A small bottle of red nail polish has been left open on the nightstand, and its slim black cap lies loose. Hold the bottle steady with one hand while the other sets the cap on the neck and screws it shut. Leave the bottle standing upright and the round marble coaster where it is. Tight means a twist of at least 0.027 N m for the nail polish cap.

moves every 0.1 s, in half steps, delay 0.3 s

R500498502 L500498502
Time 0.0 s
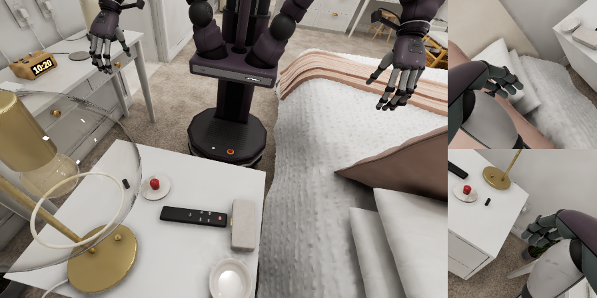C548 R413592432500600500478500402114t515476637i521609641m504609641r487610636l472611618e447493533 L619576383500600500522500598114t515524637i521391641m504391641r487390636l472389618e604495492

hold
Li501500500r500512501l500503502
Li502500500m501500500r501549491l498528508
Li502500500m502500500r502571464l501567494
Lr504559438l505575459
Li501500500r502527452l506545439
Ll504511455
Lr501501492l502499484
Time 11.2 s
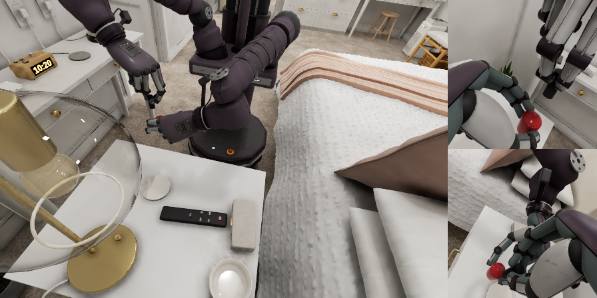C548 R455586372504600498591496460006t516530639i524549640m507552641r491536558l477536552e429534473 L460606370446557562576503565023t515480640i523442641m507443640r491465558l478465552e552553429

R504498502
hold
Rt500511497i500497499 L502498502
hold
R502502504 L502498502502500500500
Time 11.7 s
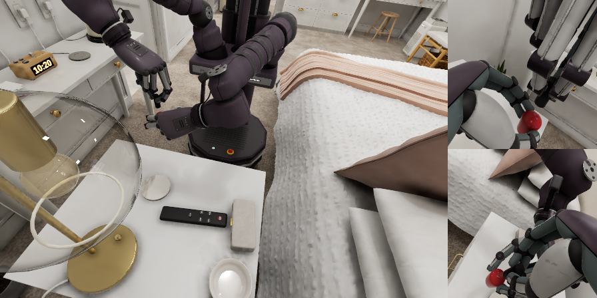C548 R459586373504600499594495468007t516529640i523550640m506551640r491536557l477536552e430535471 L460604372450557565580502559023t515480640i523442641m507443640r491465558l478465552e550555429

R504506504498500502500 L502498502504500500500
R506510506 L500498502506500500500
R508510506498500504500 L500498502506500498500
R508508504 L500498502506500498500
L502498502
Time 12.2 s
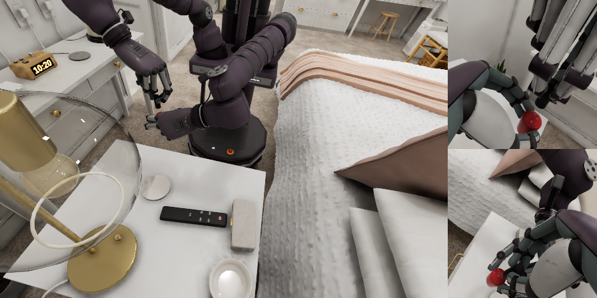C548 R459586373504600498594496467006t516529639i524550640m506552640r491536557l477536552e430535471 L460604372450556566580501559023t515480640i523442641m507443640r491465558l478465552e549555429

hold
hold
hold
hold
R500500502502500500500
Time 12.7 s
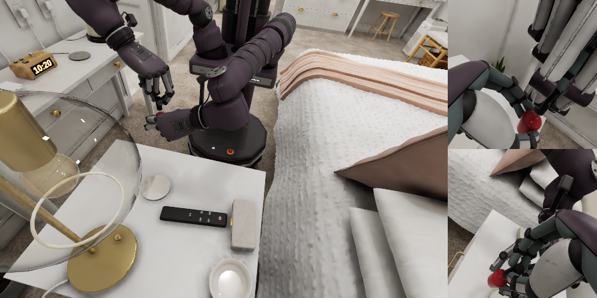C548 R460588374503600498594497467006t516529639i524550640m506552640r491536557l477536552e430534472 L460604372451555568580498559023t515480640i523442641m507443640r491465558l478465552e548557429

R500502502
R502506502
R502508502
R502510502
R500510502
R502508502
R502508502
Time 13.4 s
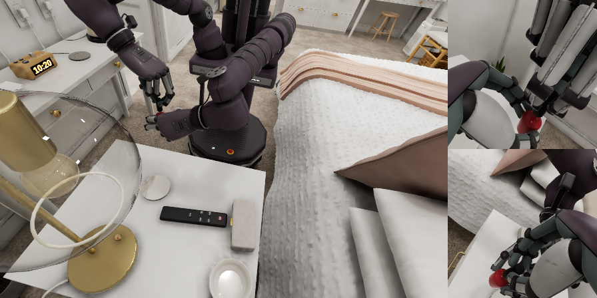C548 R460589374503600499594497467006t516529639i524550640m506552640r491536557l477536552e430535472 L460604372451555568580498559023t515480640i523442641m507443640r491465558l478465552e548558429

R502508502
R502508504
Rm500492496
R502498502t500514496i499496498m499491495r500500501 L502498504
Rt500515495i498495498m499490495
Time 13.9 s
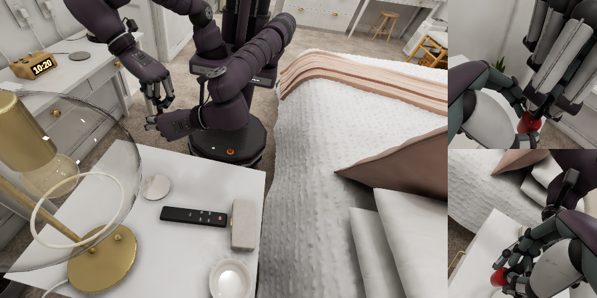C548 R460591374503600499594497467006t516529639i524550640m506552640r491536557l477536552e429535472 L460604372451555568580498559023t514480640i523442641m507443640r491465558l478465552e548558429

hold
hold
R500498502i499495498
hold
R500498502500502500500t500513496i499496498
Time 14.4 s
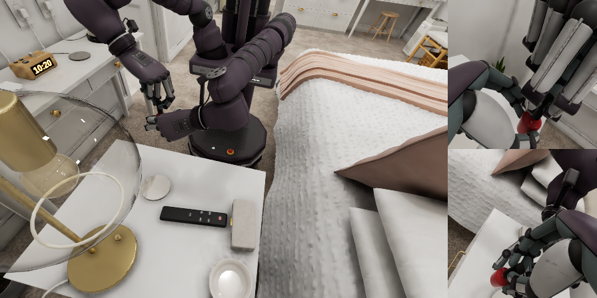C548 R460591374503600499594497467006t516530639i523550640m505552640r491536558l477536552e429535472 L460604372451555568580498559023t514480640i523442641m507443640r491465558l478465552e548557429

R502498502500514500500
R502498502500534500500
R502498504498564500500
R502498504498592500500t500515496i499495498
R502498504498606500500t500516496i499494498
R504500504498608500500t500518494i499493497m500488494 L502496502
R504500502498602500500t500520494i498492497
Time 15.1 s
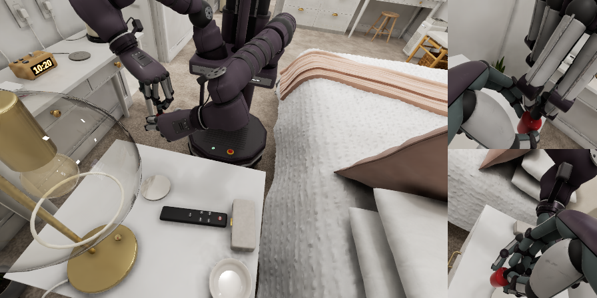C548 R460591373502600499588497452006t516530639i523550640m505551640r491536558l477536552e428531476 L460604372451555568580498559023t514480640i523442641m507443640r491465558l478465552e548557429

R504500502498594500500i498493497
R502498502498586500500t500518494i498494498 L502496502
R502498502498584502500t500517495i499495498m500489495
R502498502498584502500t500515495m500490495e612462498
R504498502498586502500t500515496i499496498
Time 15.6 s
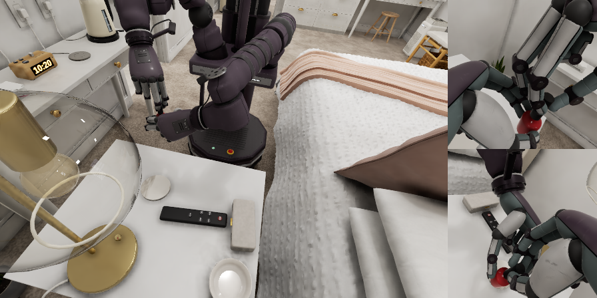C548 R460592373501600497531497405005t515530639i524549640m506552640r491536558l477536552e442509487 L460604372451555568581498559023t514480640i523442641m507443640r491465558l478465552e548558429

R504498500498596502500t500514496
R504498498498608502500t500513496m499490495
R502498498498614504500i499497499
R502498498498612504500
R502498500500592504500i499496498m500490495
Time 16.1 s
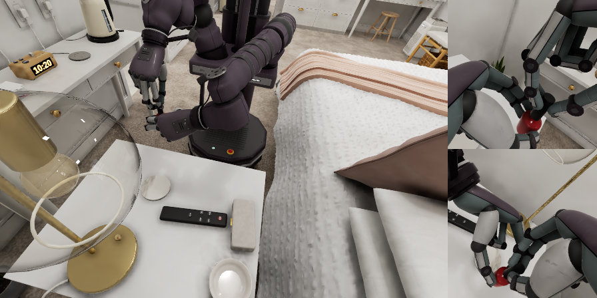C548 R460592374500600497469497405006t515530639i524549640m506552641r491536558l477536552e464501488 L460604372451555568581498559023t514480640i523442641m507443640r491465558l478465552e548558429

R504500502500566504500
R502500504502538502500
hold
R502498502t500510497i499498499m499491495
hold
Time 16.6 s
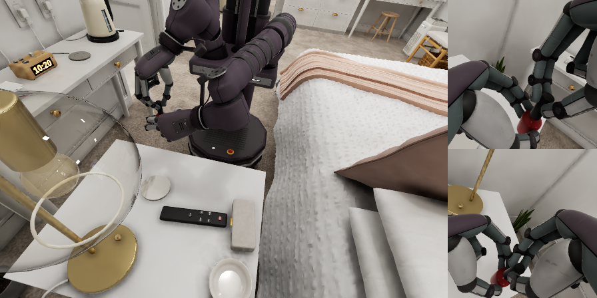C548 R460592373497600497414496450006t515530639i524549640m506552640r491536558l477536552e482506478 L460604372451555568580498559023t515480640i523442641m507443640r491465558l478465552e548558429

hold
Rt500512497i499496499 Lt504470491i498515494r500499500l499499499
Rt500507498i499498499m500495497
Rt500501500i500499500m500499500
Rt500498500i500502500m500502500
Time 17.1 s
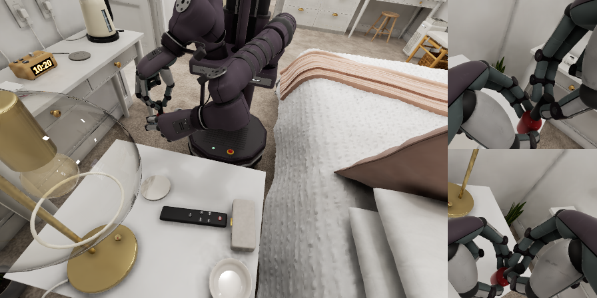C548 R461592373496600498410496456006t515530639i524550640m506552640r491536558l477536552e483507477 L460604372451555568580498559023t514480640i523442641m507443640r491465558l478465552e548558429

Rt500496500i500504500m500504500
Rt500494500i501509500m500507500r500499502l500499502
Ri500509500m500507500r500498506l501498505
Rt500498500i500506500m501504500r500498506l501498505
Ri499501500r500499507l501499506
R500498502500496500500r500498506l500499505
